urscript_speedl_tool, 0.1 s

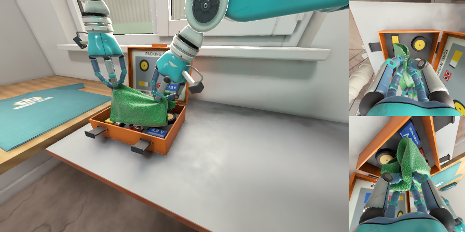R -43 138 315, -46 87 17, -86 -49 16, 6, tips 0 -13 123, 11 0 124, 0 7 125, -12 0 123. L -182 111 353, 0 100 0, -41 0 91, 5, tips 0 7 124, 10 0 124, 0 -12 124, -7 0 123. Base. Head 0 33. Camera 261, 0 55 84, 100 0 0

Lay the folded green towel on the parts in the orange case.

speedl(in_tool([-0.021, -0.014, 0.028, -0.47, -0.18, 0.41]), a=5) # right
rq_move(255) # right
set_thumb([0.000, 0.000, 0.000]) # right
set_index([0.000, 0.000, 0.000]) # right
set_middle([0.000, 0.000, 0.000]) # right
set_ring([0.000, 0.000, 0.000]) # right
speedl(in_tool([-0.005, -0.002, 0.007, 0.00, 0.00, 0.00]), a=5) # left
rq_move(255) # left
set_thumb([0.000, 0.000, 0.000]) # left
set_index([0.000, 0.000, 0.000]) # left
set_middle([0.000, 0.000, 0.000]) # left
set_ring([0.000, 0.000, 0.000]) # left
set_base([0.000, 0.000, 0.00])
set_head([0.00, 0.00])
